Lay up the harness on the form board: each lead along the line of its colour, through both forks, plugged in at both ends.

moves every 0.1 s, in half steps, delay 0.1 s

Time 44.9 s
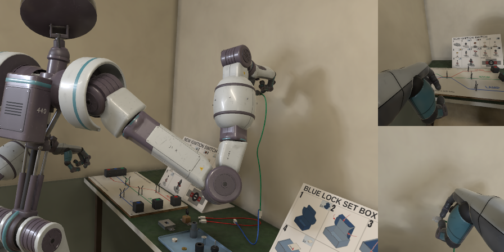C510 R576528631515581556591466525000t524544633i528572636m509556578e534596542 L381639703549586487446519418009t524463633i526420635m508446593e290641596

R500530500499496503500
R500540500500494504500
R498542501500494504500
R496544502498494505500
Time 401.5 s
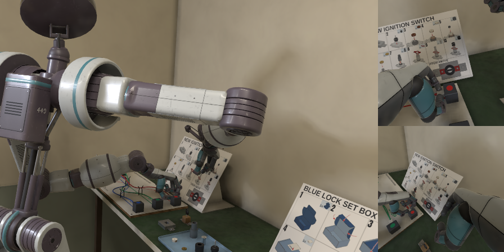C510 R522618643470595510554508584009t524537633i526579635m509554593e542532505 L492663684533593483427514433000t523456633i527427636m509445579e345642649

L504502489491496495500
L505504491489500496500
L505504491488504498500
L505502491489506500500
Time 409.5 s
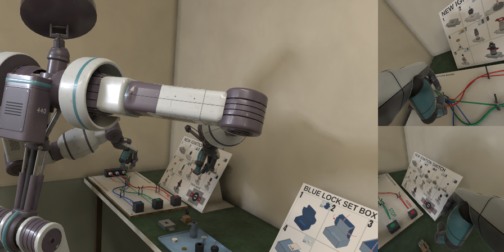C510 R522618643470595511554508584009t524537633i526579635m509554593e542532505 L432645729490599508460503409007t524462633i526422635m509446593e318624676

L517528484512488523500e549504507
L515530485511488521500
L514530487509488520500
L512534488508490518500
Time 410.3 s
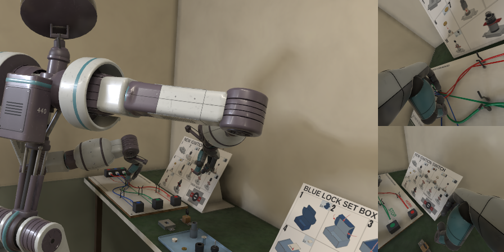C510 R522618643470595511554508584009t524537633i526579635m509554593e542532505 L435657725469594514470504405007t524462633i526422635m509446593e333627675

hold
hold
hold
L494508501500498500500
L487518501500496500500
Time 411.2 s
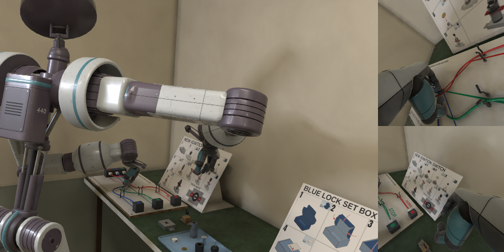C510 R522618643470595511554508584009t524537633i526579635m509554593e542532505 L432662726468594513473505404007t524462633i526422635m509446593e330629673

L498510501
L498502501
hold
hold
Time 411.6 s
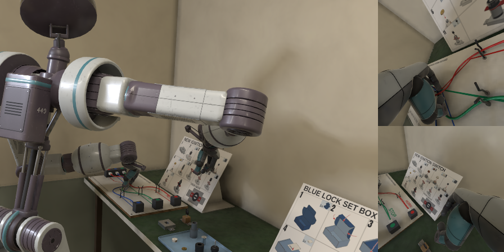C510 R522618643470595511554508584009t524537633i526579635m509554593e542532505 L432663726468594514473505404007t524462633i526422635m509446593e330628673

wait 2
Lt500497500i500502500
Lt500494500i501505500
hold
Li501505500
Lt500498500i500505500
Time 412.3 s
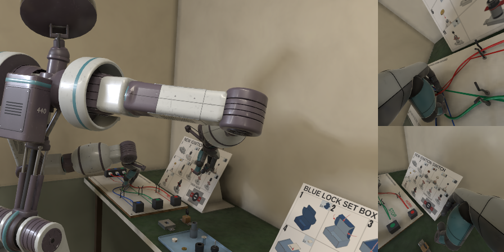C510 R522618643470595511554508584009t524537633i526579635m509554593e542532505 L432663726468594514473505404000t524456633i527427635m509446593e330628673

Lt500498500i500505500
Lt500497500i500505500
Lt500496500i501505500
Lt500496500i501505499
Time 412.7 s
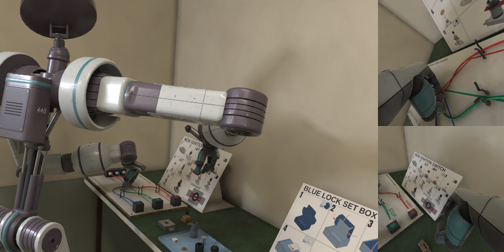C510 R522618643470595511554508584009t524537633i526579635m509554593e542532505 L432663726468594514473505404000t524454634i528433636m509446593e330628673

Lt500495500i501506499
Lt500498498i500503498
Lt501495497i501506496m500500497
Lt501492495i502509494m500501496
hold
Lm500500496
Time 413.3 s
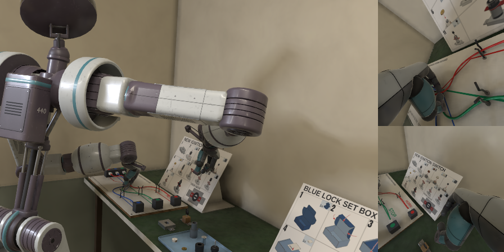C510 R522618643470595511554508584009t524537633i526579635m509554593e542532505 L432663726468594514473505404000t525453633i528435635m509446589e330628673

Li501507496m500500496
Lm500500496
Lm500500496
Lm500500496
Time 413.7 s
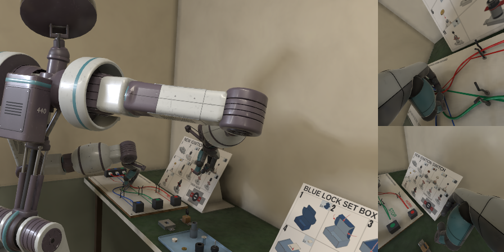C510 R522618643470595511554508584009t524537633i526579635m509554593e542532505 L432663726468594514473505404000t525453633i528435635m509446584e330628673

Lm500500496
Lm500499497
Lm500499498
Lm500499498
Lm500499499
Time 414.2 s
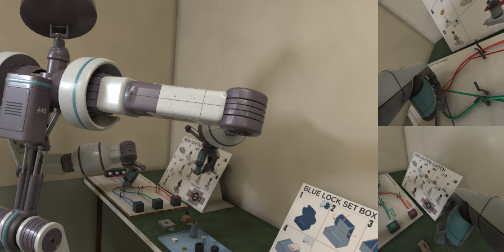C510 R522618643470595511554508584009t524537633i526579635m509554593e542532505 L432663726468594514473505404000t525453633i528435635m509444579e330628673

Lm500499499
L500498500
L500488500498502496500
L501476497499504494500
L501472497499504492500
L501472497497506493500
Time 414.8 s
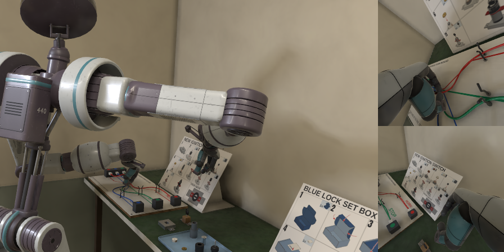C510 R522618643470595511554508584009t524537633i526579635m509554593e542532505 L432659725472595514471505405000t525453633i528435635m509444579e328628673

L502474499497506493500
L503478501497506493500
L504484500497508493500
L509488501497508493500
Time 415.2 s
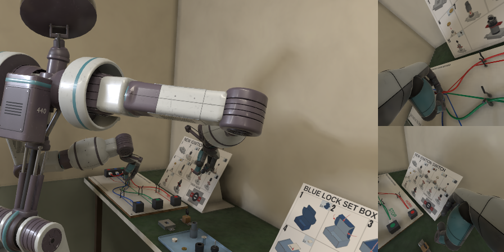C510 R522618643470595511554508584009t524537633i526579635m509554593e542532505 L433654725478597513466504406000t525453633i528435635m509444579e325627674

L510492502498506494500
L512496502498508494500
L512498503497508493500
L512500503497508493500
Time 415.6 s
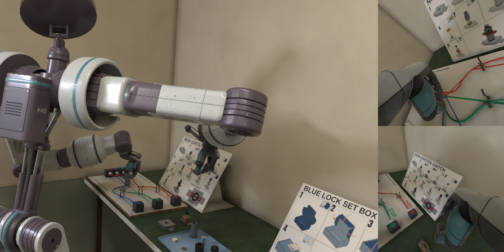C510 R522618643470595511554508584009t524537633i526579635m509554593e542532505 L436653726482598512461504408000t525453633i528435635m509444579e324627674

L512500503497508493500
L513502505497508493500
L513502505498506494500
L512502503498506494500
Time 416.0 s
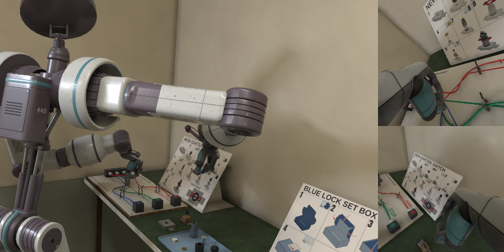C510 R522618643470595511554508584009t524537633i526579635m509554593e542532505 L439654727487599510456504410000t525453633i528435635m509444579e324626675

hold
hold
hold
hold
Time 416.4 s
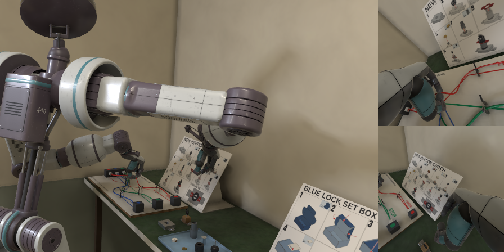C510 R522618643470595511554508584009t524537633i526579635m509554593e542532505 L440654727490599509455504411000t525453633i528435635m509444579e323626674

hold
L504510498500502500500e500498504
L504520500e499498503
L504522500500502500500
L504520500
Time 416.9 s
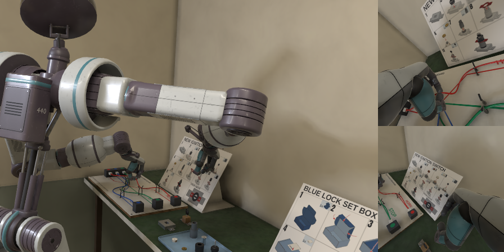C510 R522618643470595511554508584009t524537633i526579635m509554593e542532505 L440657727490599509454504411000t525453633i528435635m509444579e323626675

L504522498500502500500
L502522499
L502520499501502502500
L502520499
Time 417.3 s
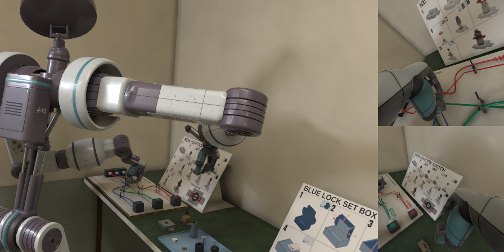C510 R522618643470595511554508584009t524537633i526579635m509554593e542532505 L441662727489599509452503412000t525453633i528435635m509444579e323627673

L502518499502502499500
L500516500
hold
L500502500
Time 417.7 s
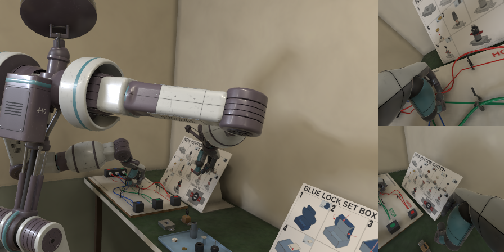C510 R522618643470595511554508584009t524537633i526579635m509554593e542532505 L441665727490599510451504413000t525453633i528435635m509444579e322628672

hold
hold
hold
L502500504499496498500
L502500506497492497500
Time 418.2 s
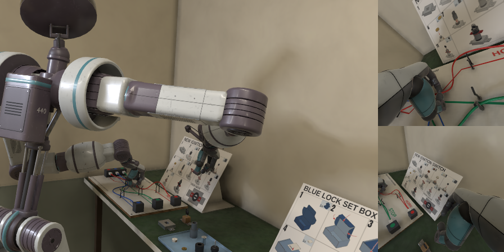C510 R522618643470595511554508584009t524537633i526579635m509554593e542532505 L441665728490599510452504412000t525453633i528435635m509444579e322628672

L502500506497490497500
L502500506498488496500
L502500506498488496500
L502500506498488496500
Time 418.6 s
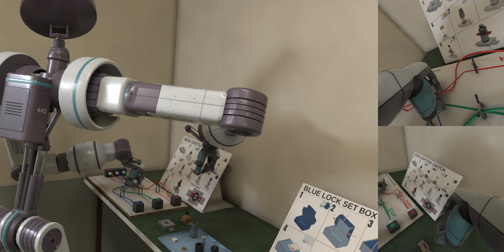C510 R522618643470595511554508584009t524537633i526579635m509554593e542532505 L442665729493600507461503408000t525453633i528435635m509444579e325629671

L501502506498488494500
L501502506498488494500
L501500506498488496500
L503500507498488496500e509502501
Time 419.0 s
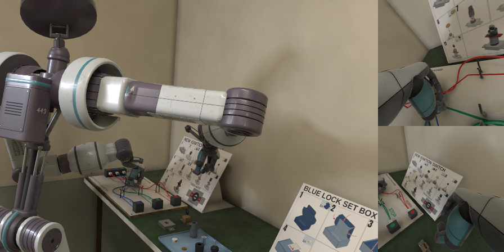C510 R522618643470595511554508584009t524537633i526579635m509554593e542532505 L442665730496600505469503405000t525453633i528435635m509444579e327631669

L503502507498488496500
L502500506498490496500
L502500506500490496500
L501500506500488496500
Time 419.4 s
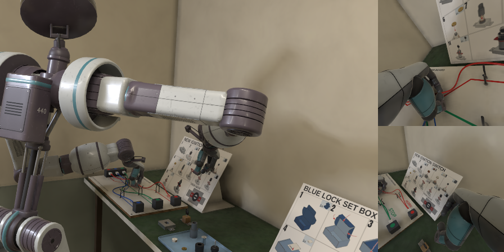C510 R522618643470595511554508584009t524537633i526579635m509554593e542532505 L443665731499600504478503403000t525453633i528435635m509444579e329631668

L501500506498488496500
L502500506498488494500
L502502506499488494500
L501502506499488494500
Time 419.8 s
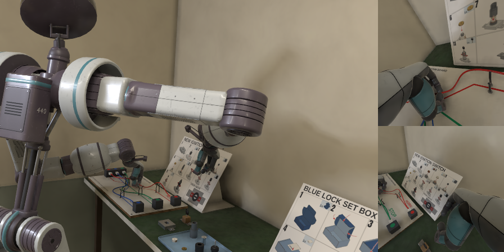C510 R522618643470595511554508584009t524537633i526579635m509554593e542532505 L443665732503600503486503401000t525453633i528435635m509444579e331633666

L501502506498490496500
L502502506498490496500
L502500506499488494500
L502500506499488494500
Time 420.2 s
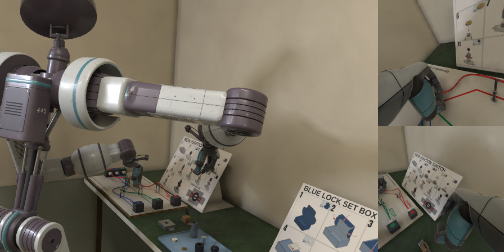C510 R522618643470595511554508584009t524537633i526579635m509554593e542532505 L444666734507600502496502400000t525453633i528435635m509444579e333634664

L502500506500490496500
L503500507500490496500
L501500508499488494500
L501500506499488494500
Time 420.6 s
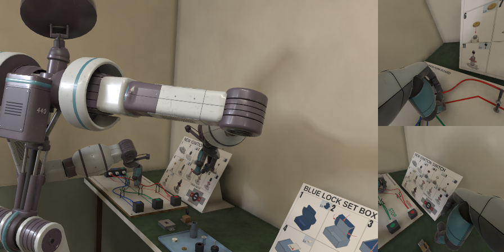C510 R522618643470595511554508584009t524537633i526579635m509554593e542532505 L445666735511599502504502400000t525453633i528435635m509444579e335635663

L502502504500490496500
L502502504500492496500
L501500502501494497500
L501500502
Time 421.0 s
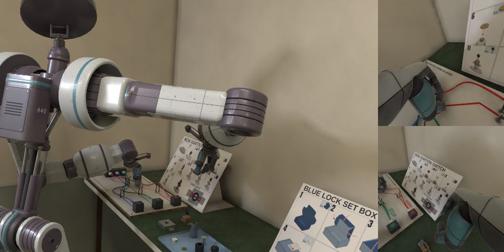C510 R522618643470595511554508584009t524537633i526579635m509554593e542532505 L445666736514599503509502400000t525453633i528435635m509444579e336636661

hold
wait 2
Lt500494498i500505497m500500501
Lt500501499i500497499m500501506
Lt500507500i499489500m500499509
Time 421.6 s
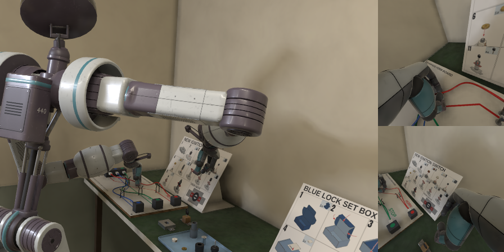C510 R522618643470595511554508584009t524537633i526579635m509554593e542532505 L445666736514599503509502400000t524453633i528434635m509445580e336636661

Lt500510501i499487500m500501511
Lt500509501i498489500m500501509
Lt500505500i499495500
Lt500501500
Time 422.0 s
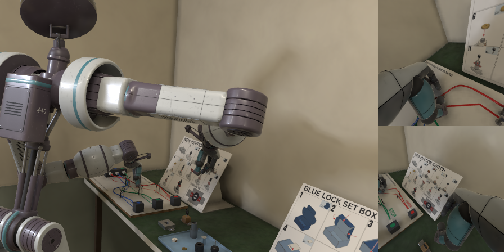C510 R522618643470595511554508584009t524537633i526579635m509554593e542532505 L445666736514599503509502400010t524463633i526420635m509446593e336636661

hold
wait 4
L500494500e497496508
L500482500
L500470500
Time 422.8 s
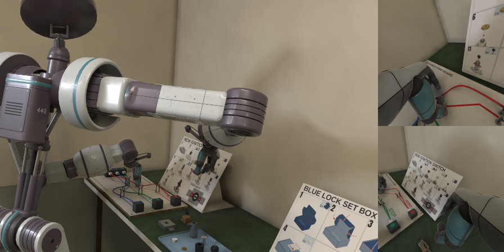C510 R522618643470595511554508584009t524537633i526579635m509554593e542532505 L445664736514599503510502400009t524463633i526420635m509446593e336636662

L502464499
L504460500
L507458501
L511464500500504500500
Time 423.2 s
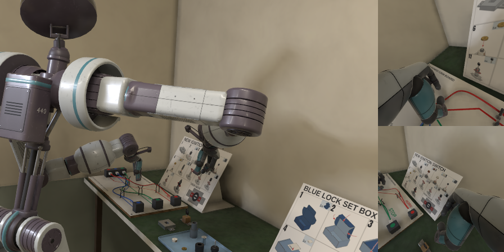C510 R522618643470595511554508584009t524537633i526579635m509554593e542532505 L446656736514599504510502400009t524463633i526420635m509446593e338635664

L512476497503510501500
L514484496503516501500
L514488498504522500500e486488519
L517492499506526499500e480486519
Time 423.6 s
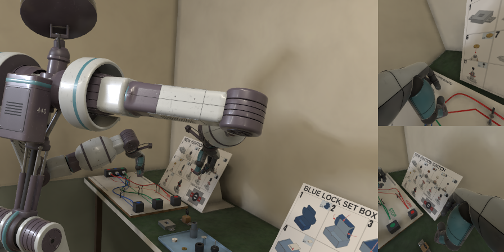C510 R522618643470595511554508584009t524537633i526579635m509554593e542532505 L449651735513599504498505400009t524463633i526420635m509446593e337633667

L516496497506526499500e478488516
L517496495506528499500
L515496496506528499500
L517498495506528498500
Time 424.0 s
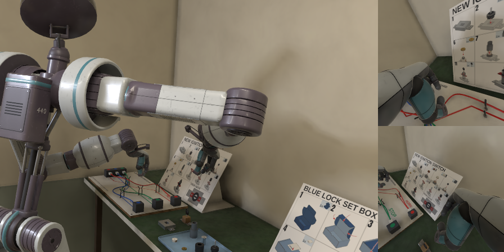C510 R522618643470595511554508584009t524537633i526579635m509554593e542532505 L453651735514599506478509403009t524463633i526420635m509446593e333630671

L515498496506530498500
L515500496506530498500
L516500497506528498500
L515502496505528496500
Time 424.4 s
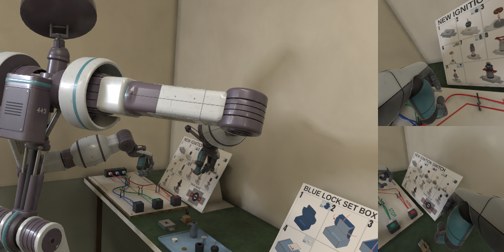C510 R522618643470595511554508584009t524537633i526579635m509554593e542532505 L457651734516598507455514412009t524463633i526420635m509446593e329628674

L515500496505530496500
L516500497505530496500
L516502497505528496500
L520504496505526496500e483480521
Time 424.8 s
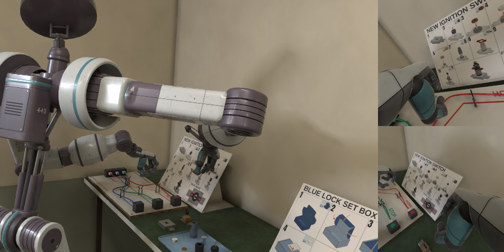C510 R522617643470595511554508584009t524537633i526579635m509554593e542532505 L460651733519598507439518422009t524463633i526420635m509446593e325625677

L520506496505526496500e485480522
L521504498505526496500
L524508494502524495500
L524508496502520495500
